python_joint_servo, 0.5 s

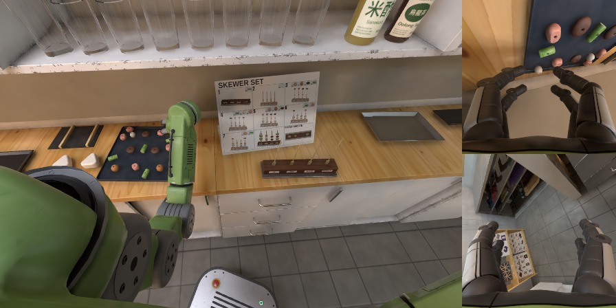R joints 47 -24 68 74 88 125 -8, 215 -616 101, -44 -61 -66, -1 74 -67, 126, tips 18 -74 147, 18 74 147, -18 74 147, -18 -74 147. L joints 15 11 18 100 115 119 51, 564 436 87, 37 53 -77, -51 80 31, 43, tips 19 29 146, 18 -29 147, -18 -30 146, -18 30 147. Torso joints 670. Base. Head 19 52. Camera 103 24 659, 58 20 -79, 33 -94 0
right.servo_j([0.827, -0.423, 1.187, 1.293, 1.534, 2.176, -0.142])
right.gripper.move(0.126)
right.move_thumb(0.018, -0.074, 0.147)
right.move_index(0.018, 0.074, 0.147)
right.move_middle(-0.018, 0.074, 0.147)
right.move_ring(-0.018, -0.074, 0.147)
left.servo_j([0.264, 0.192, 0.323, 1.750, 2.010, 2.071, 0.895])
left.gripper.move(0.043)
left.move_thumb(0.019, 0.029, 0.146)
left.move_index(0.018, -0.029, 0.147)
left.move_middle(-0.018, -0.030, 0.146)
left.move_ring(-0.018, 0.030, 0.147)
torso.move(0.670)
base.move(0.000, 0.000, 0.000)
head.move(0.340, 0.912)

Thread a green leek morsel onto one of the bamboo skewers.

left.servo_j([0.453, 0.296, 0.254, 1.678, 2.310, 2.002, 1.133])
left.move_index(0.018, -0.030, 0.146)
left.move_ring(-0.018, 0.030, 0.146)
head.move(0.342, 0.912)
